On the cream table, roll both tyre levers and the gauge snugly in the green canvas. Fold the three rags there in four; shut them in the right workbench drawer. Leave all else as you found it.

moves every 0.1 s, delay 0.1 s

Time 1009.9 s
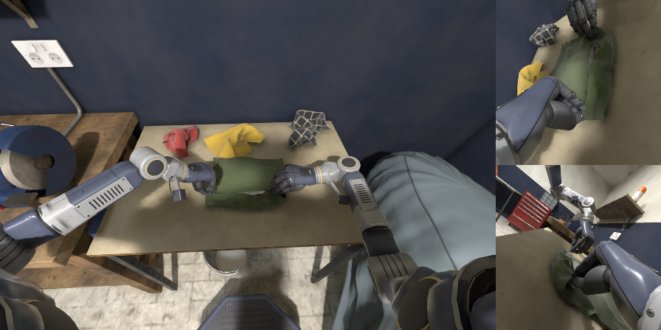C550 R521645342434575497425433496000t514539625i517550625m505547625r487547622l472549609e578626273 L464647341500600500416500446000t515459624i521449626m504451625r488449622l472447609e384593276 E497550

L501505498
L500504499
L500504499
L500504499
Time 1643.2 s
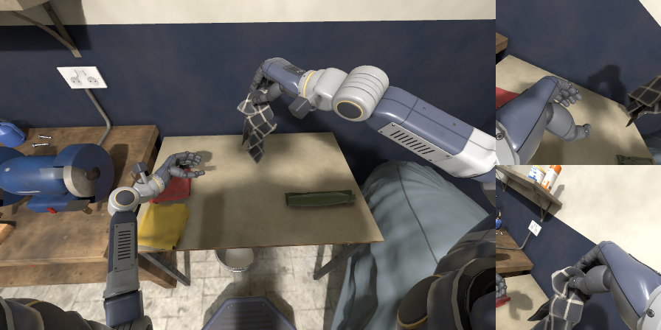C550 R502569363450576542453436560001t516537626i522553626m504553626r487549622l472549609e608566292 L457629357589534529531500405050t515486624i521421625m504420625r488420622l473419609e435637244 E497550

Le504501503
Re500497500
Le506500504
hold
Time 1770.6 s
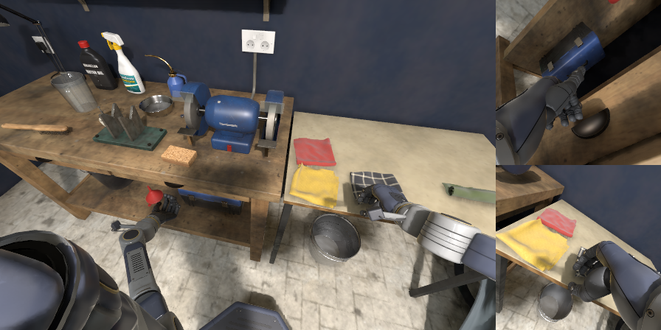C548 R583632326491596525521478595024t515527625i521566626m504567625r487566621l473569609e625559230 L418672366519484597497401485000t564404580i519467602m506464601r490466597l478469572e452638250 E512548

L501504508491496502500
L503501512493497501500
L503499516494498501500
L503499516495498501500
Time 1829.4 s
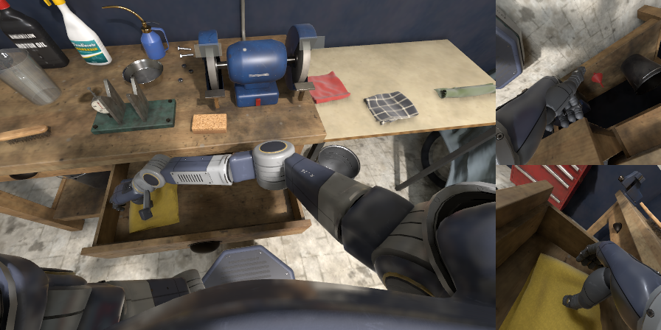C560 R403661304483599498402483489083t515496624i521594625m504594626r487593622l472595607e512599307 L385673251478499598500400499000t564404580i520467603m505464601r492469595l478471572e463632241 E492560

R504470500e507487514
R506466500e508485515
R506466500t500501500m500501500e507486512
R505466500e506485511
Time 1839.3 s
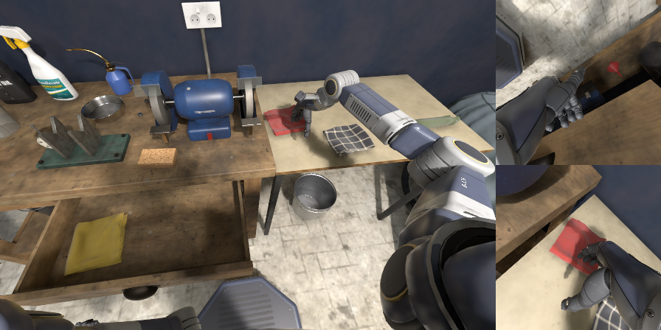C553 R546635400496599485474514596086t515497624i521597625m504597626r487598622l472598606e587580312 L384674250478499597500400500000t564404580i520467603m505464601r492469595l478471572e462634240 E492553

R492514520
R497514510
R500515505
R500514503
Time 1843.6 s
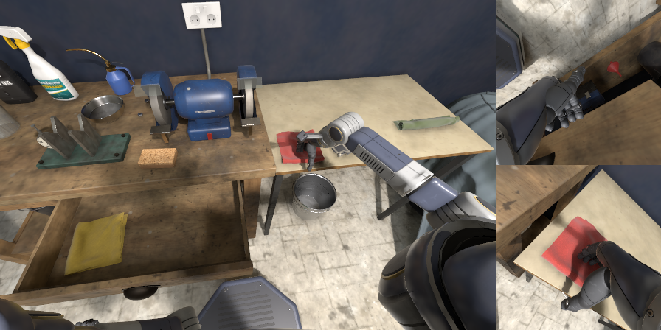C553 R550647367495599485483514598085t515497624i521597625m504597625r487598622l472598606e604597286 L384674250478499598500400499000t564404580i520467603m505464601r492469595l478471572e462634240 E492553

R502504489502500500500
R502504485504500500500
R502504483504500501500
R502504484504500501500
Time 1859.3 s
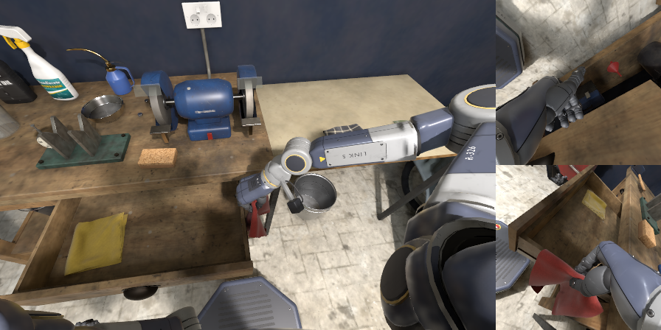C553 R499642314508600501401508487000t515535625i520550625m505550626r487548622l472588610e589555314 L384674250478499597500400499000t564404580i520467603m505464601r492469595l478471572e462634240 E492553

R483506497501500496500e472495516
R484504496501500496500e474495513
R484503496501500495500e474497512
R484503497501500495500e474498511
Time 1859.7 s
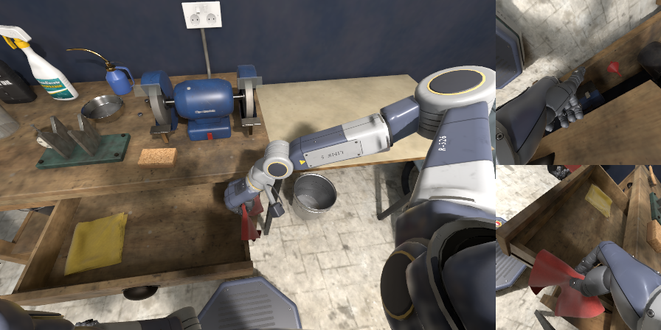C553 R491644313516599502402516487000t515535625i520550625m505550626r487548622l472588610e577553320 L384674250478499597500400499000t564404580i520467603m505464601r492469595l478471572e462634240 E492553

R483502497501500496500e473496510
R484503496501500496500
R483503496501500496500
R483504495501499496500e468494506
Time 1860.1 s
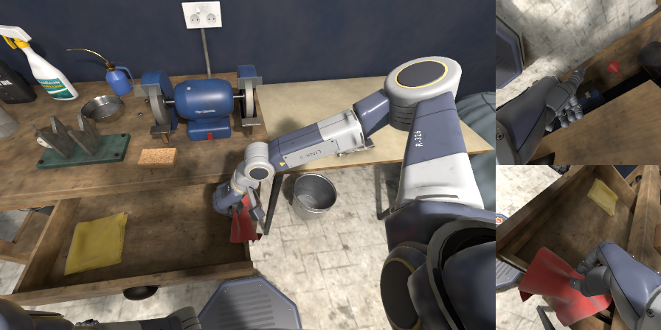C553 R485646312522598503403522487000t515535625i520550625m505550626r487548622l472588610e565552324 L385674250478499597500400499000t564404580i520467603m505464601r492469595l478471572e462634240 E492553

R484505496500499495500e453470503
R484506497501500496500e446463498
R483506498502501496500e452475495
R483507497501500496500e461488495
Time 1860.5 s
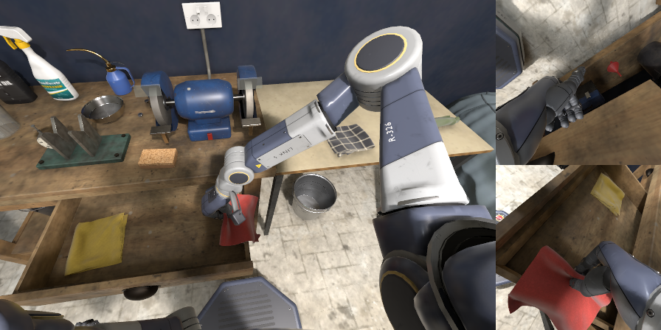C553 R478649311529596504405529487000t515535625i520550625m505550626r487548622l472588610e544540324 L385674250478499597500400499000t564404580i520467603m505464601r492469595l478471572e463634240 E492553

R484506498501500496500e466494495
R486506497501500496500e470498495
R491504497e482499496
Re495500499
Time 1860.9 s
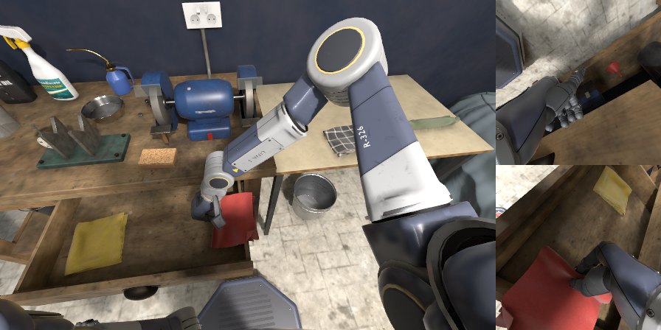C553 R472652310534594505407534487000t515535625i520550625m505550626r487548622l472588610e532539322 L385674250478500597500400499000t564404580i520467603m505464601r492469595l478471572e463634240 E492553

hold
hold
hold
hold
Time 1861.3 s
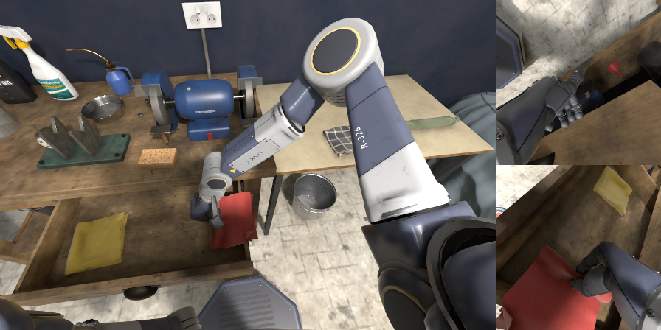C553 R472652310534594505407534487000t515535625i520550625m505550626r487548622l472588610e532539322 L385674250478499598500400499000t564404580i520467603m505464601r492469595l478471572e462634240 E492553

hold
hold
hold
R502500499
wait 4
R499500499
R495504498500500501500e495504500
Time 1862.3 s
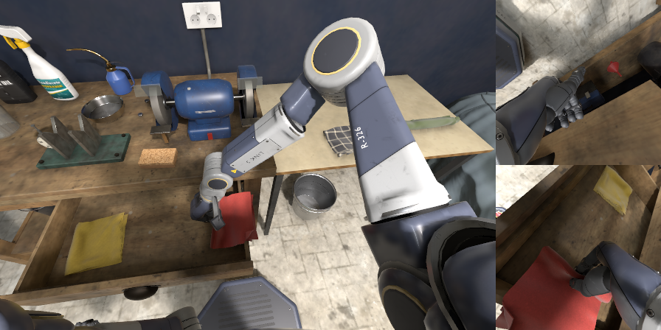C553 R472652310534594505407534487000t515535625i520550625m505550626r487548622l472588610e532539322 L385674250478499598500400499000t564404580i520467603m505464601r492469595l478471572e462634240 E492553

R490509498499500502500e488507499
R488511498499500502500e487508499
R488511498500500502500e489510500
R488511497500501502500
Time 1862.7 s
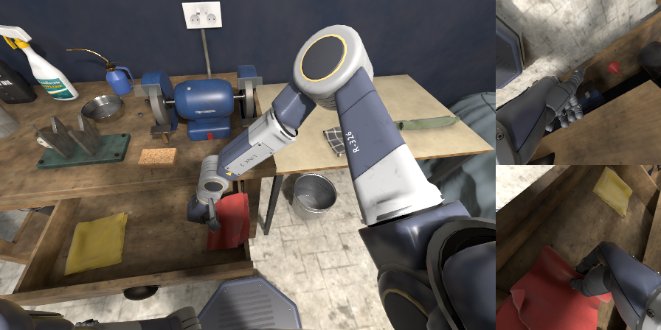C553 R468656310532595504406532487000t515535625i520550625m505550626r487548622l472588610e527543322 L385674250478499597500400499000t564404580i520467603m505464601r492469595l478471572e462634240 E492553

R487511497500501502500
R486510497500500502500
R483508497
R482508496
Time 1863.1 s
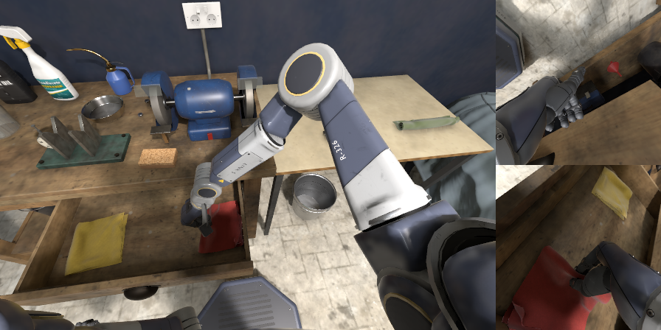C553 R461661309529596504405530487000t515535625i520550625m505550626r487548622l472588610e522548321 L385675250478499597500400499000t564404580i520467603m505464601r492469595l478471572e462634240 E492553

R482508496
R482508497
R482507497
R481505496
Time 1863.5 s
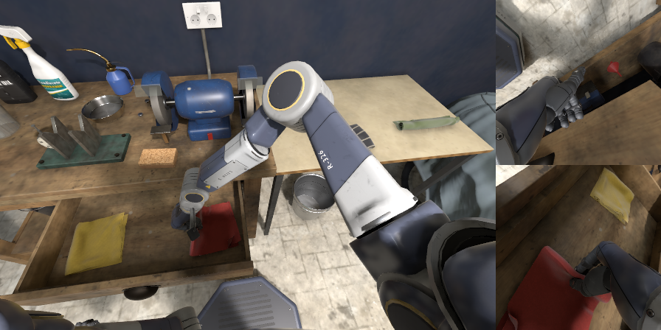C553 R452665308529596504405530487000t515535625i520550625m505550626r487548622l472588610e516554320 L385675250478499597500400499000t564404580i520467603m505464601r492469595l478471572e462634240 E492553

R480503496
R480501497
R480501496
R480501496
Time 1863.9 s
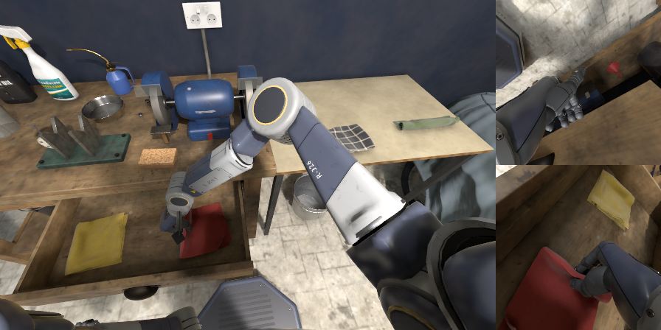C553 R443666306529596504405530487000t515535625i520550625m505550626r487548622l472588610e510558317 L385675250478499597500400499000t564404580i520467603m505464601r492469595l478471572e463634240 E492553

R480502496
R479501497
R479501496
R479501496500500501500
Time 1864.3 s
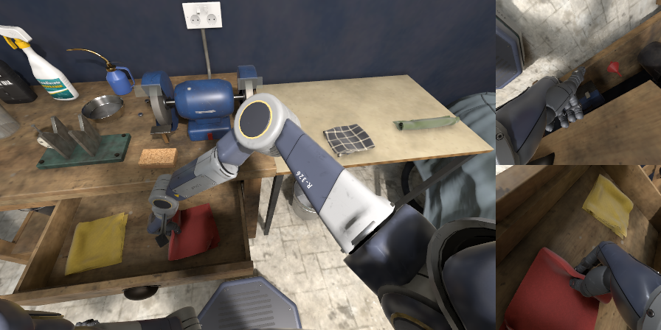C553 R435667305530595504405530487000t515535625i520550625m505550626r487548622l472588610e504563313 L385675250478499597500400499000t564404580i520467603m505464601r492469595l478471572e463634240 E492553

R479501497
R478500497500500502500
R477500496500500502500
R477500496500500502500
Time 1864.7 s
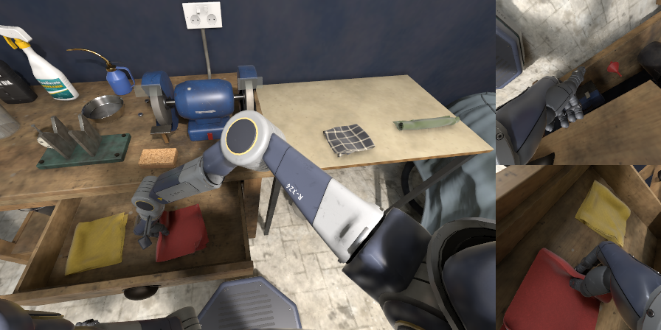C553 R423667304528596503405528487000t515535625i520550625m505550626r487548622l472588610e498568308 L385675250478499597500400499000t564404580i520467603m505464601r492469595l478471572e463634240 E492553

R477500496500500502500
R477500497
R478500497500500502500
R478500496
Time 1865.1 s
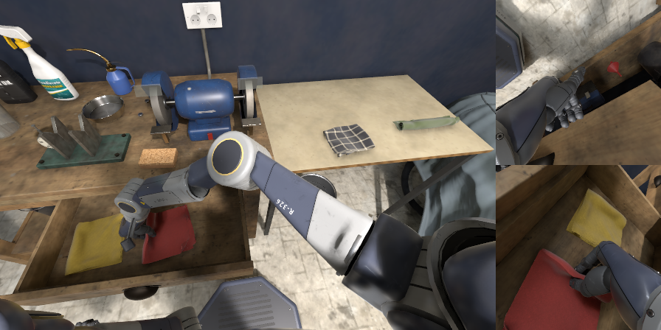C553 R414668303526596503404526487000t515535625i520550625m505550626r487548622l472588610e492574301 L385675250478499597500400499000t564404580i520467603m505464601r492469595l478471572e463634240 E492553

R479500496500500502500
R488500497
hold
R500499500
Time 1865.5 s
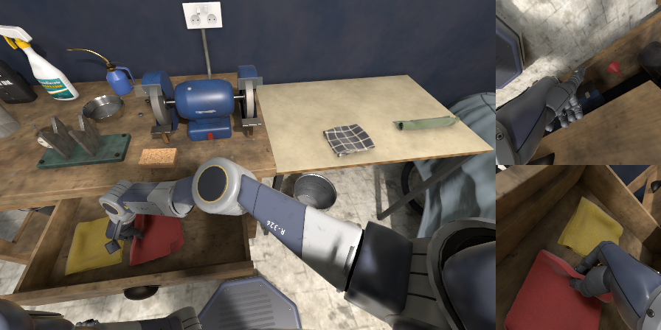C553 R407668302525597503404525487000t515535625i520550625m505550626r487548622l472588610e488578295 L385675250478499597500400499000t564404580i520467603m505464601r492469595l478471572e463634240 E492553

hold
hold
R501500499
R501500499501500501500t503525490m500494496
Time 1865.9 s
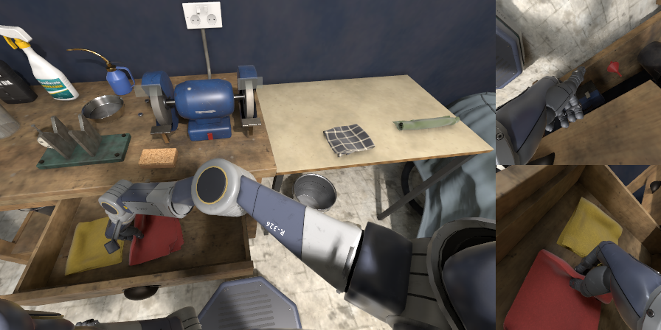C553 R407668302524597503404524487000t515535625i520550625m505550626r487548622l472588610e488578295 L385675250478499598500400499000t564404580i520467603m505464601r492469595l478471572e463634240 E492553

R503500500501500504500t502516494i500494498m499500498r500505501l500499500
R504499501500500507500t501500498i501509500m499512500r499516501l500493501
R503499501499500508500t500488499i501520500m499520501r498523501l502485500
R501499500499500508500t500485500i501520499m500517500r499518500l501491499
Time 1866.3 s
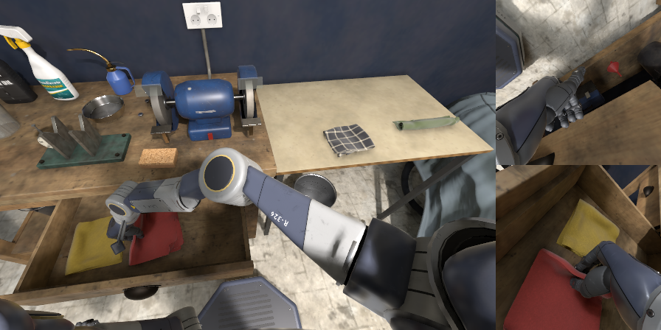C553 R407668303516599503402516487009t515535624i521557626m504561626r486561623l472579612e492576301 L385675250478499598500400499000t564404580i520467603m505464601r492469595l478471572e463634240 E492553

R500498499499500508500i500516499m500511499r500510500
R499498499499500507500i500506500m500504499r501504499l500499499
R499498499499500507500t500499500i500501500r501502499l500499499
R500498498498499508500r501501499
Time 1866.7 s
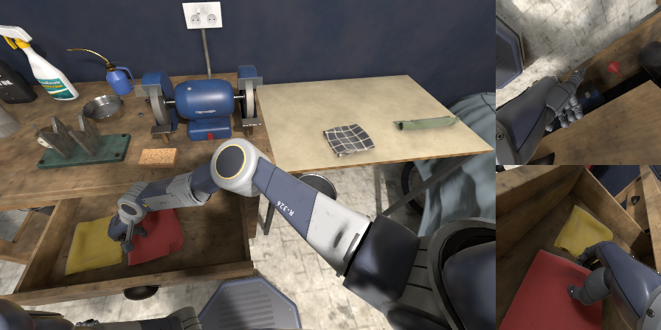C553 R406668302505600502401505487035t515522624i521572625m504571625r487572622l473574610e496576305 L385675250478499598500400499000t564404580i520467603m505464601r492469595l478471572e463634240 E492553

R500498499499500508500i500499500
R499498499499500508500
R499498499499500508500
R500497499499500507500
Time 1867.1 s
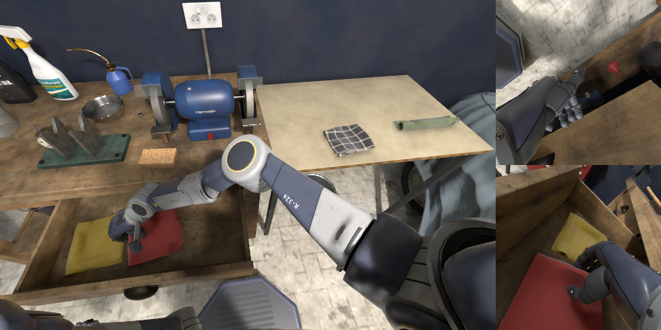C553 R405667302493600500401493487034t515522624i521571625m504572625r487572621l473573609e501579308 L385675250478499598500400499000t564404580i520467603m505464601r492469595l478471572e463634240 E492553

R499493499499500505500
R499489499499500503500
R499486499500500503500
R500486499500500503500
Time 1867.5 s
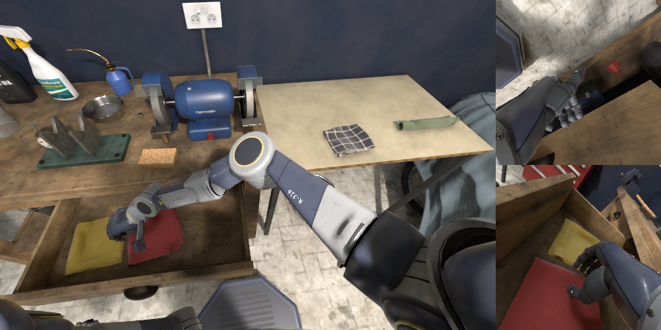C553 R404662302486599499402486487034t515522624i521571625m504572625r487572621l473573609e503577311 L385675250478499598500400499000t564404580i520467603m505464601r492469595l478471572e463634240 E492553

R505485498499499502500
R510482496499498502500
R513480495500498502500
R514482495500497502500
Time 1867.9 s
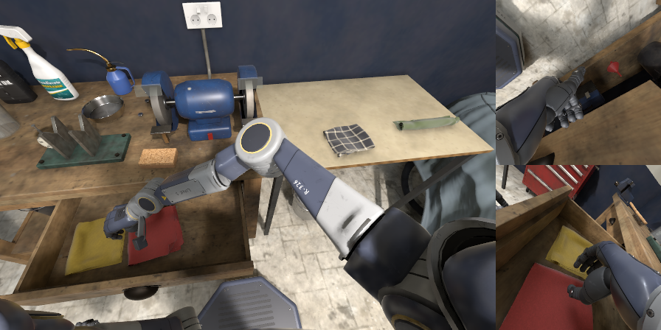C553 R407655301484599498403483485034t515522624i521571625m504572625r487572621l473573609e507571315 L385675250478499598500400499000t564404580i520467603m505464601r492469595l478471572e463634240 E492553

R519489494499496502500
R523496493499495501500
R525499493500494501500
R525500493500494502500
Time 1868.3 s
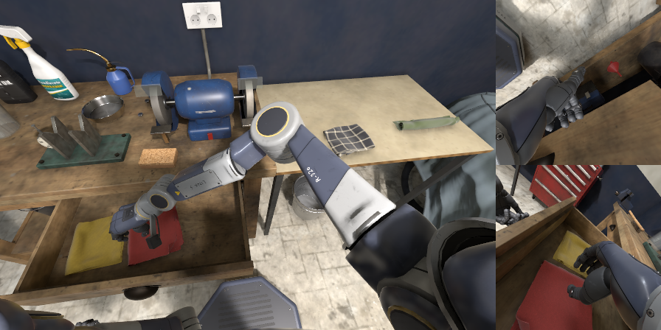C553 R416653298481598497404481478034t515522624i521571625m504572625r487572621l473573609e515569320 L385675250478499598500400499000t564404580i520467603m505464601r492469595l478471572e463634240 E492553

R526500493499494502500
R524499494499494501500
R515499496500496500500
hold
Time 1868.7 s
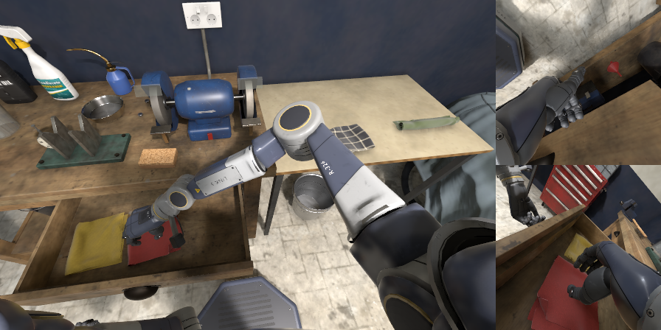C553 R424652296479598494407479470034t515522624i521571625m504572625r487572621l473573609e524571323 L385675250478499598500400499000t564404580i520467603m505464601r492469595l478471572e462634240 E492553

R501500499
hold
hold
hold
R499506501497500501500
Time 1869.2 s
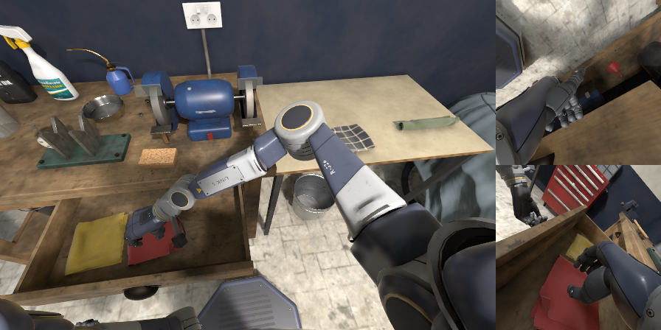C553 R424653296480598494407479470034t515522624i521571625m504572625r487572621l473573609e525571323 L385675250478499598500400499000t564404580i520467603m505464601r492469595l478471572e462634240 E492553

R497513504494500502500
R497516505493500503500
R498515505494500503500
R498515505494500503500
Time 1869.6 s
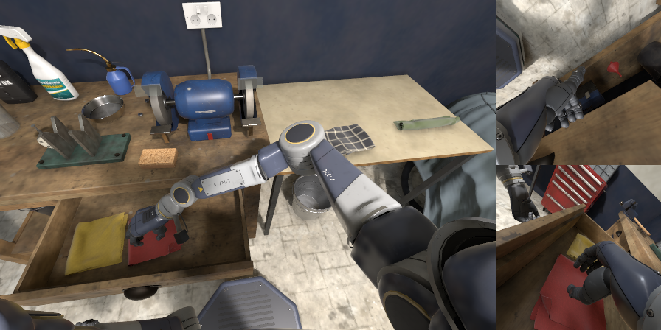C553 R423659297476596485408473472034t515522624i521571625m504572625r487572621l473573609e529588320 L385675250478500598500400500000t564404580i520467603m505464601r492469595l478471572e462634240 E492553

R497514504494500503500
R500512501
R502509498
R503508498
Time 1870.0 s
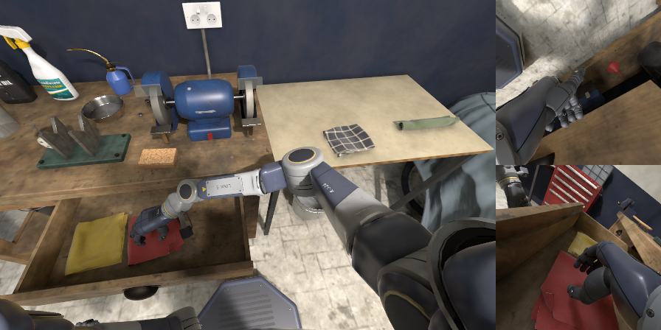C553 R422664298474594480409469474034t515522624i521571625m504572625r487572621l473573609e530597316 L385675250478499598500400499000t564404580i520467603m505464601r492469595l478471572e463634240 E492553

R504508497
R507504496
R511501495
R513499495499500500500
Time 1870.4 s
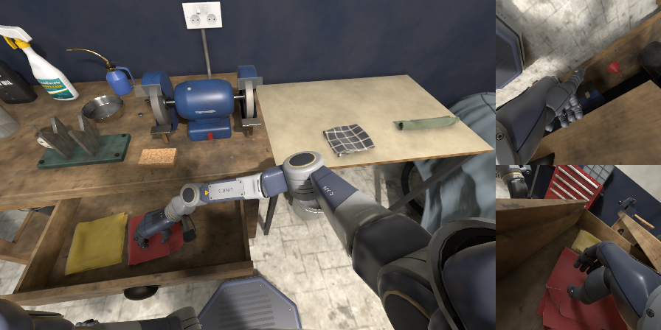C553 R424666297474594480409469474033t515523624i521571625m504572625r487572621l473573609e533598315 L385675250478499598500400499000t564404580i520467603m505464601r492469595l478471572e463634240 E492553

R513499494
R512500494500500500500
R511500495
R512500494
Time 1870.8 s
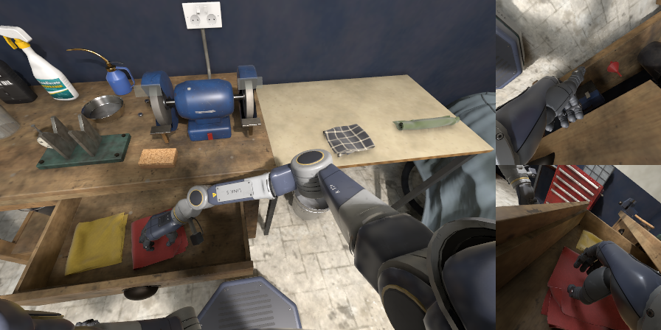C553 R430666295474594480408469474033t515523624i521571625m504572625r487572621l473573609e537598317 L385675250478499598500400499000t564404580i520467603m505464601r492469595l478471572e462634240 E492553

R512500494t501499500
R512499495t501498501
R512499495e512501501
R512498495
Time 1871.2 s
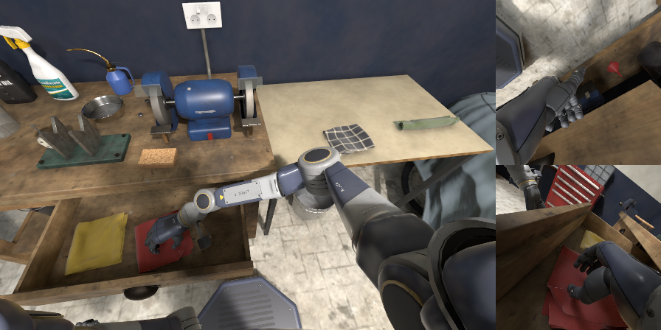C553 R435666293474594480408469474034t515522625i521571625m504572625r487572621l473573609e542597318 L385675250478499598500400499000t564404580i520467603m505464601r492469595l478471572e462634240 E492553

R513498495
R513497496
R513495496
R512485500t500501499
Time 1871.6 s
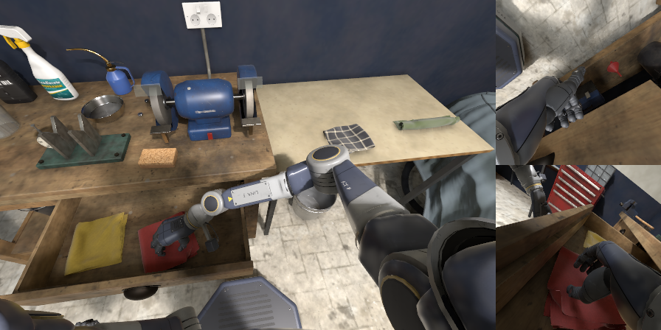C553 R440665291474594480408469474035t515521625i521571625m504572625r487572621l473573609e547595319 L385674250478499598500400499000t564404580i520467603m505464601r492469595l478471572e462634240 E492553

R512475506
R512471508
R512472507
R508482504
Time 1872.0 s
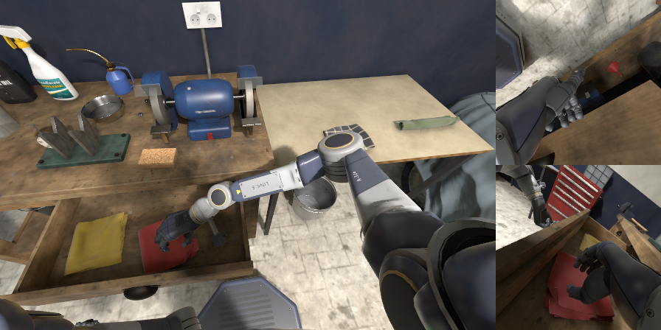C553 R445653294474594480408469474034t515523624i521571625m504572625r487572621l473573609e552586323 L385674250478499598500400499000t564404580i520467603m505464601r492469595l478471572e462634240 E492553

hold
hold
hold
hold
hold
